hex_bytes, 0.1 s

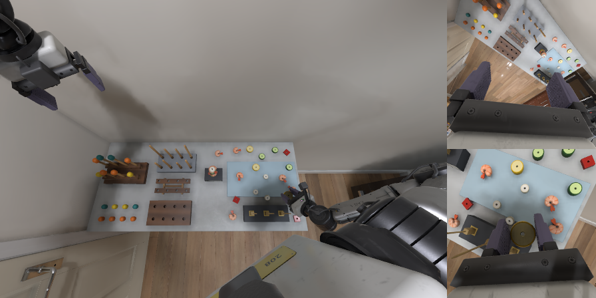R 298 769 75, -36 74 56, 84 0 54, 41. L -333 289 251, 0 100 0, 86 0 50, 94. Base. Head -30 69. Camera 926, 0 93 36, 100 0 0

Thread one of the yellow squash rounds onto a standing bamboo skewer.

81279071A7DB7EA81F96F800800800800800800000800800800800800
